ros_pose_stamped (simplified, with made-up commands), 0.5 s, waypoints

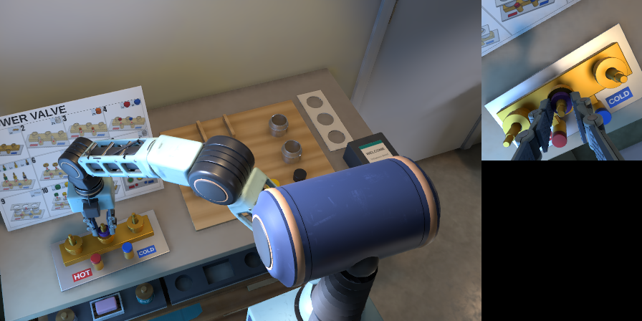R 432 413 85, 0 0 -100, -25 -97 0, 28. Base. Camera -262 390 1193, 55 -27 -79, -39 -92 5
pose: {position: {x: 0.4323, y: 0.4132, z: 0.0853}, orientation: {x: -0.992, y: 0.124, z: 0.000, w: 0.001}}
gripper: {position: 0.0282}
base: {forward: 0.0000, left: 0.0000, turn_left: 0.000}

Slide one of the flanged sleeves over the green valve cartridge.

pose: {position: {x: 0.4318, y: 0.4125, z: 0.0963}, orientation: {x: -0.992, y: 0.124, z: 0.000, w: 0.000}}
gripper: {position: 0.0407}
base: {forward: -0.0001, left: -0.0001, turn_left: 0.000}
